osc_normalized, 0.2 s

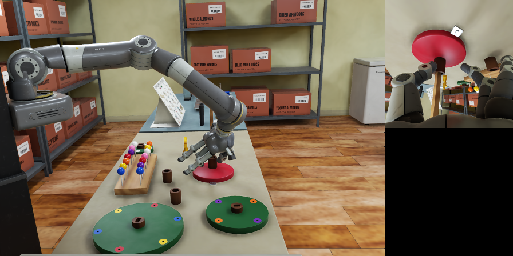R 565 -348 79, 17 52 -84, -95 32 1, 56, tips 0 -41 176, 30 118 162, 0 39 178, -30 118 163. Base. Camera -308 -1205 580, 65 71 -28, 73 -68 -4

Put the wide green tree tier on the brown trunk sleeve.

[-0.259, -0.101, 0.024, 0.012, -0.013, 0.393, 0.24, 0.000, 0.000, 0.000, 0.000, 0.013, -0.010, 0.000, 0.000, 0.000, 0.000, 0.013, -0.010, 0.000, 0.000, 0.000]
